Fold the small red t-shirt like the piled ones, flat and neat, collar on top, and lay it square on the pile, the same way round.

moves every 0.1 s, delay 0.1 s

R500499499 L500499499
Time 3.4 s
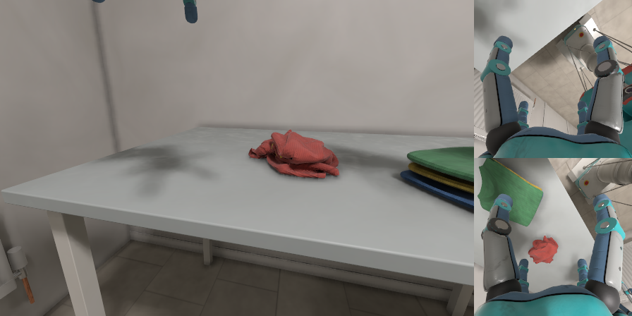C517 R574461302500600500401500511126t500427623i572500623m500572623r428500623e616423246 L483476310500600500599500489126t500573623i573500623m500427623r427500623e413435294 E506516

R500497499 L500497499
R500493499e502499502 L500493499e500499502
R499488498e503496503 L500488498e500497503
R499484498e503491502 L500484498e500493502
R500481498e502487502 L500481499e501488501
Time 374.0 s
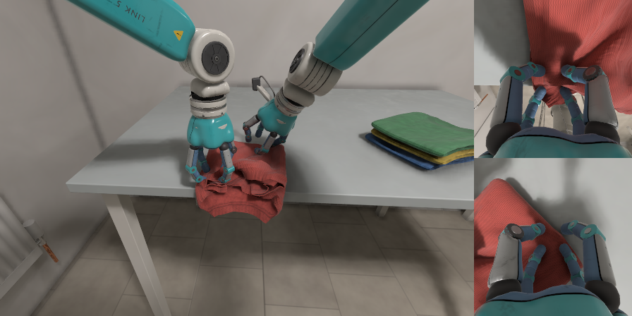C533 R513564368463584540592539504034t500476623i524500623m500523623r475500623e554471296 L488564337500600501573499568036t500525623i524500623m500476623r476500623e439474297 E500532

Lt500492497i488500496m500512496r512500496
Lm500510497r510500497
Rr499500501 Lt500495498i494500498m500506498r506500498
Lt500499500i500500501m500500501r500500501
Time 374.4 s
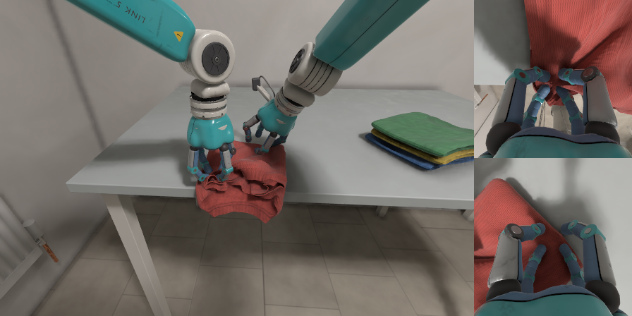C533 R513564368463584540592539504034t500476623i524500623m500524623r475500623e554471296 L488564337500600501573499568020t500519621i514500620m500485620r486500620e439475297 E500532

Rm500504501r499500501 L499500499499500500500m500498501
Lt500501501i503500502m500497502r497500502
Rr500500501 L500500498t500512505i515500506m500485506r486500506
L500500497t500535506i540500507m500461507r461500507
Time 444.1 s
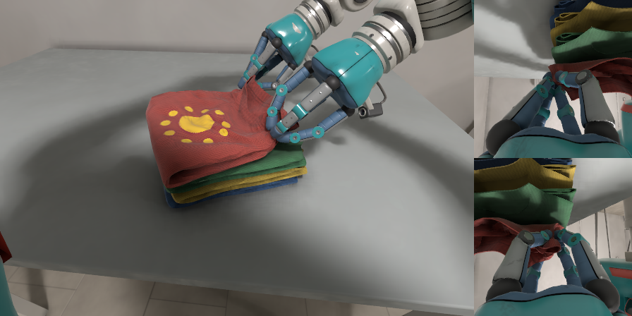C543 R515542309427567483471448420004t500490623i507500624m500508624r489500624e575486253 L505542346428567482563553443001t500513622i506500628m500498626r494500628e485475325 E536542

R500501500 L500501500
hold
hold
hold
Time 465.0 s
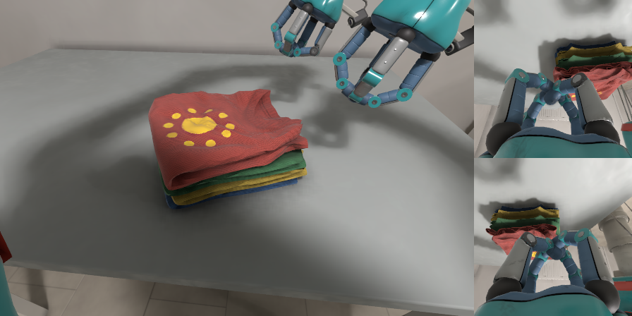C543 R536533312458590490455470416000t500507598i504500608m500506609r496500608e583466252 L523533352459591490579530447000t500495593i504500605m500493606r496500604e483462327 E536542

Rm500503411r495500410e504523498 Lt500509517
R499499499499500500500i503500413r494500411e502525497
R499498499i504500414m500503412e499523499
Rm500504413r494500412e499523497 Lt500510517
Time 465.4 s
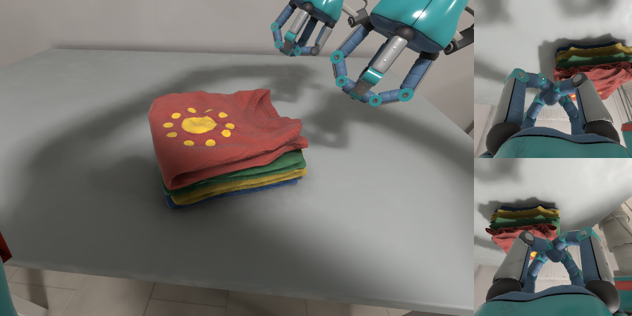C543 R536533312458590490455470416000t500506595i505500605m500506606r496500605e584474251 L523533352459591490579530447000t500495593i504500604m500493605r496500604e483462327 E536542

R496499499501500499500m500504413r492500411e497519499 L497498498500500499500
R488499499503499495500r491500411e494508502 L490499493500499494500
R480499500505498491500t500492516m500505413 L483499488501498490500
R476499500505498489500r492500411 L480499485501497488500m500497415r493500413
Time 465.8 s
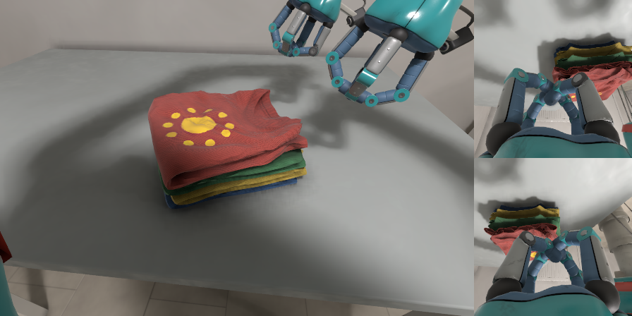C543 R535533312460591491454471416000t500505594i505500605m500506606r496500605e583481251 L522533352460591490579529447000t500495592i505500604m500493605r496500603e478459330 E536542

R478500499505498489500 L482499485501497488500t500508516
R481501499505498490500 L484500486500497488500t500509518
R482501499506498490500t500492515 L485501488500497488500t500508516i503500416
R484501499506498489500t500492516 L486501490501497488500
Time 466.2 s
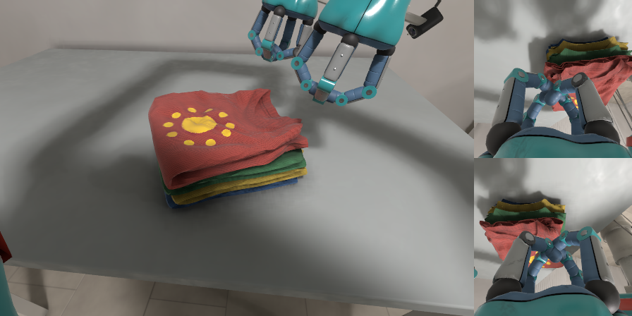C543 R525533313477597498453487413000t500505594i505500605m500506606r496500605e577477254 L514533346479597491586514451000t500496592i505500603m500493605r496500603e461450336 E536542

R487501499505498490500 L488501490501498489500t500509517
R488504498503499493500t500492515 L490504491501499492500t500508515
R489507499502500495500t500492516 L491507493501499495500t500509517
R490509499502500496500t500492516 L492509494501500496500t500508516e490500501
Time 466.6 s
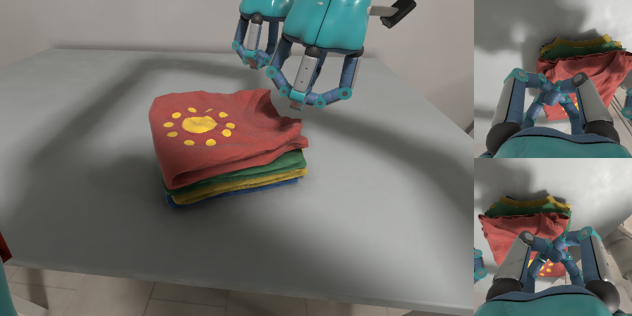C543 R520535313489599504454498411000t500505593i505500604m500506605r496500605e571474256 L510534342494599492589502454000t500496592i505500603m500493604r496500603e449448338 E536542

R492511499502500497500 L493511495501500496500t500508515m500496414e493501501
R494512498501500497500 L494511496501500496500t500508516m500498415
R496511498501500497500m500504413 L496511497501500497500m500500415r497500414
R497510498501500498500 L498511498t500509517m500497415r494500414
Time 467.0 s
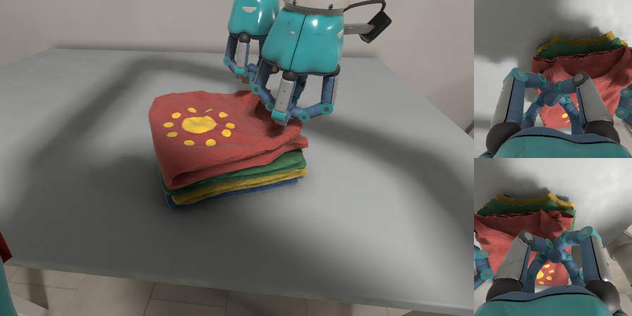C543 R516540312495600506454503411000t500505593i505500604m500507605r496500604e567476257 L507539340500600493589497454000t500496591i505500602m500493603r495500602e445448339 E536542

R499509498r497500412 L499510499500500499500m500498416r495500416
R500509498t500491517r495500413 L499509499t500510518i504500418m500501416r498500416
R500509497t500492517i502500416m500503413r496500413 L499508499t500510522i502500423m500498420r498500420
R501508497t500491520i501500416m500502413r497500414 L499508500t500508527m500497423
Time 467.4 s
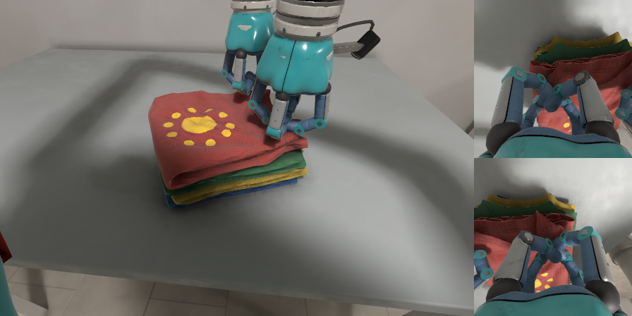C543 R516544312497600507454505411000t500504593i505500604m500507605r496500604e565478257 L506544340503600494589495454000t500497583i507500594m500492596r494500593e445451339 E536542

R501507497t500492519i500500416m500501413 L500507500t500508532i500500428m500498425r498500428
R501504499t500493517r498500414 L500504500t500505535i500500431m500503427r498500432
Ri499500416m500500413r499500414 Lt500503541i496500435m500502431r497500434
R499499499t500493518 Lt500501543i498500439m500500433r501500439
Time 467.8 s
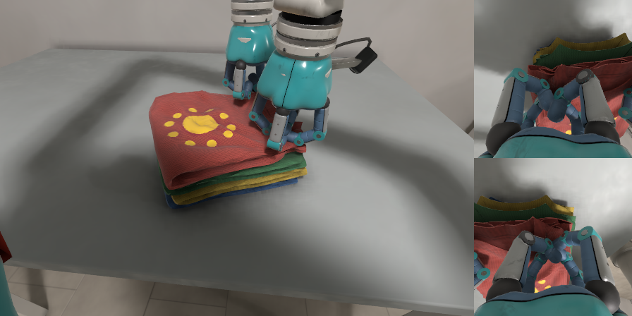C543 R516548311497600507454505411000t500505593i505500604m500507605r496500604e566480257 L506548340502600494589495454000t500505569i508500581m500493587r493500581e446453340 E536542

Ri498500416m500499413 Lt500496544m500495438r498500444
Rr500500414 Lt500493544i500500454m500498444r497500453
Rt500493518 Lt500495541i497500459m500496452r502500457
Lt500494539i498500460r502500458
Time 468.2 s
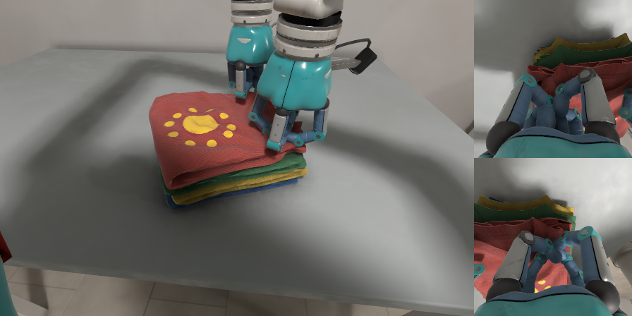C543 R516549311497600507454505411000t500506593i505500604m500507605r496500604e566480257 L506549340503600494589495454000t500510573i510500560m500498566r490500560e446453340 E536542

Lt500494538i496500460r501500457
Rt500493519i497500416m500498413r501500414 Lt500495539i497500459r499500459
R500502499 L499502499t500497541i499500461r501500458
R500506499 L499506499i497500460r500500457
R500508499 L500508499t500496539i497500459r499500459
R500507499i501500414r499500413 L500507500t500495539i496500461m500497452r502500458
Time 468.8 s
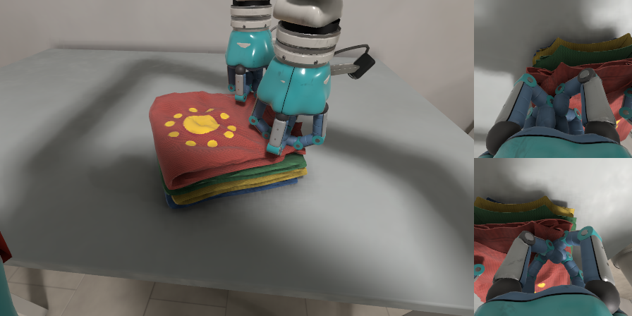C543 R516551311497600507454505411000t500507593i505500604m500507605r496500604e566481256 L506551340503600494589495454000t500510573i510500560m500498566r490500560e446454340 E536542

R500505499t500491519i508500412m500501412r492500410 L500505499i497500459r502500457
R499503499t500489521i513500412m500508410r485500410 L500503499t500497541i498500461r501500459
R499502499t500490519i515500414m500514410r483500412 Lt500495541i496500460r503500458
Rt500490519m500515412r483500413 L499499500t500497541i496500459r503500457
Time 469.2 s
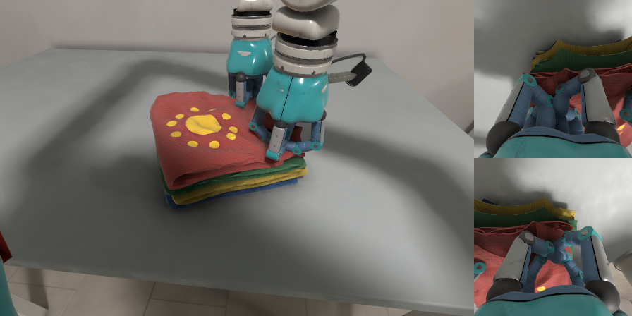C543 R516552311497600507454505411000t500508594i505500603m500507605r496500604e565482256 L506553340503600494589495454000t500510573i510500560m500498566r490500560e447456340 E536542

Rm500516413 Lt500495541i498500461r503500458
Rt500488520 Lt500497541i495500460r503500457
Rt500488520r481500414 Lt500495541i495500458r501500459
Rr483500414 Lt500497541i497500460r504500458
Rr481500414 Lt500495541i494500460r503500457
Rr483500413 Lt500497541i495500458r501500459
Rr481500414 Lt500495541i495500460r504500458
Rr483500413 Lt500497541i496500459r503500457
Rr481500413 Lt500495541i497500461r502500459
R500499499r483500413 L500498499t500497541i495500460r504500458
R500495499r482500413 L500493499t500495541i495500459r503500457
R500490499r484500411 L500487499t500497541i497500460r503500458
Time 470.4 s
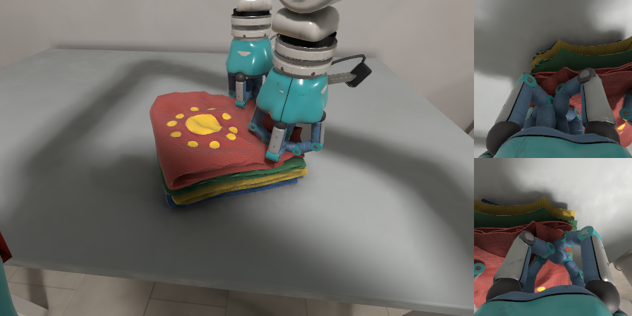C543 R516552311497600507454505411000t500509594i505500603m500507604r495500603e565482256 L506553340502600494589495454000t500510573i510500560m500498566r490500560e447456340 E536542

R500485499r483500414 L499484500t500495541i495500460r503500457
R500483500i507500414m500507412r488500412 L499483500t500497541i495500458r501500459
R500481500i500500416m500500413r497500413 L500482499t500495541i497500460r504500458
R499480499i498500416m500498413r498500413 L500481499t500497541i494500460r503500457
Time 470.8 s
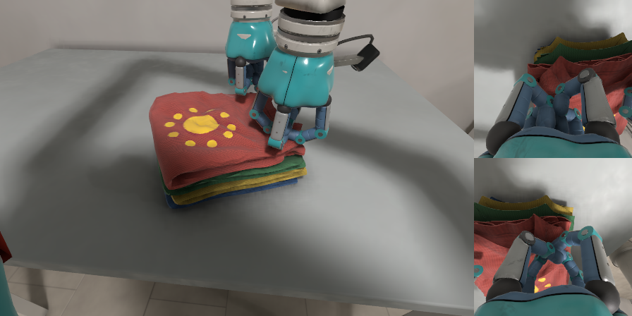C543 R516547311497600507454505411000t500509594i505500603m500507604r495500603e566479257 L506546340503600494589495454000t500510573i510500560m500498566r490500560e445453340 E536542

R499478499i497500417r501500414 L498480499t500495541i496500459r501500459
R500476499r499500413 L496479498t500497541i496500461r503500458e494486497
R500473498r501500414 L494478498t500495541i497500459m500497451r501500457
R500473498r499500413 L494478498t500497541i499500461r500500459
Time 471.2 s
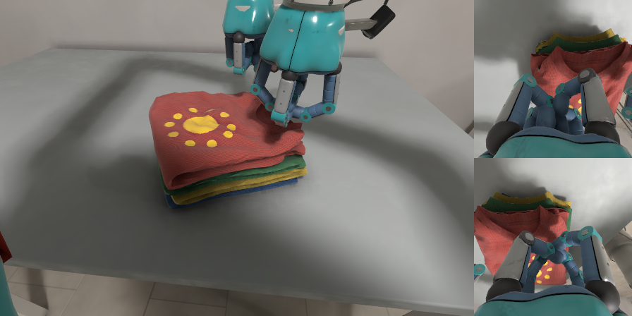C543 R516537311497600507454505411000t500509594i505500603m500507604r495500603e568474257 L505538339503600494589495454000t500510573i510500560m500498566r490500560e442448339 E536542

R499483498i498500417m500499413r501500414 L495486499t500495541i497500461r502500459
R499493499r499500413 L498494499t500497541i498500460r501500457
Rr502500413 Lt500495541i500500461r500500459
Rm500500413r499500414 Lt500497541i498500461r499500458
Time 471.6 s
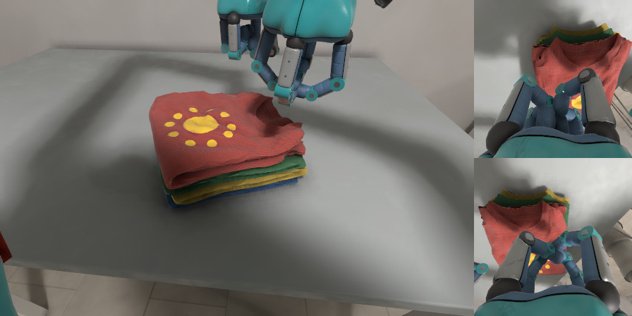C543 R516531310497600507454505411000t500509594i505500603m500507604r495500603e569470257 L503533339503600494589495454000t500510573i510500560m500498566r490500560e439444338 E536542

Ri499500417r497500413 Lt500495541i499500460r497500460
Rr499500414 Lt500497541i501500462r500500460
Rm500501414r496500413 Lt500495541i498500462m500497450r498500458
R500500499r498500414 Lt500497541i500500460r497500460
Ri500500417r496500413 Lt500495541i500500462r499500460
Rm500502414r498500414 Lt500497541i501500461r497500459
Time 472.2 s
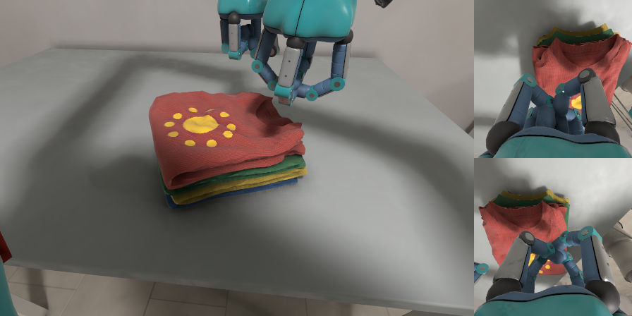C543 R516531310497600507454505411000t500509594i505500603m500507604r495500603e569470257 L504533339503600494589495454000t500510573i510500560m500498566r490500560e439444338 E536542

Rr496500413 Lt500495541i503500463r496500461
Rr498500414 Lt500497541i501500462r498500460
R504496499t500488519m500503414r496500413 L490499495t500495541i502500461r497500459
R511491498i501500416r499500413 L472499487501500501500t500497541i504500463r497500461
R515487497r496500414 L461499482502500501500t500495541i502500463m500496449r495500460
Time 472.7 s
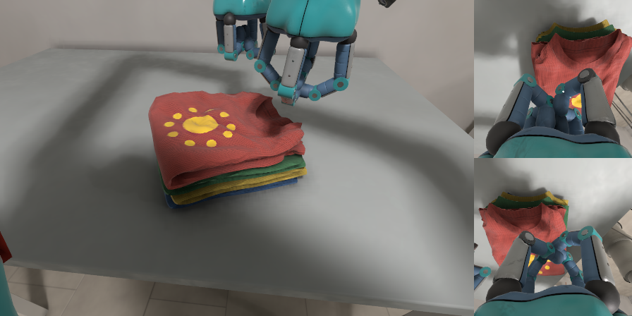C543 R518531310497600507454505411000t500509594i505500603m500507604r495500603e569470257 L500534338502600494589495454000t500510573i510500560m500498566r490500560e438444338 E536542

R516486496r498500413 L461499481503500501500t500497541i503500461r494500462
R516486497i502500417m500504414r495500413 L466500484t500495541i504500463r496500461
R516487497r496500414 L470501486502500501500t500497541i501500463r496500460e477495494
R514488497r494500413 L475502489502500501500t500495541i502500461r494500461e482496495
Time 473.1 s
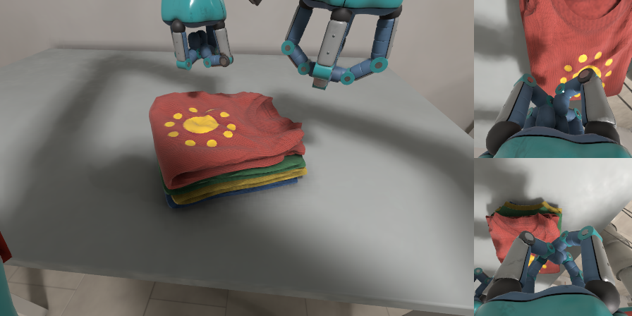C543 R524526309497600507454505411000t500509593i505500603m500507604r495500603e576467255 L486534332501600497589498454000t500510573i510500560m500498566r490500560e425441336 E536542

R513489497r496500414 L481502491502500501500t500497541i502500463r497500461e487499497
R512490498i502500417r494500413 L485504492t500495541i503500462r496500459e491501498
R511492498499501500500r496500414 L489509494501500500500t500497541i505500463r494500461
R508493498r494500413 L492513496t500495541i502500463r497500461
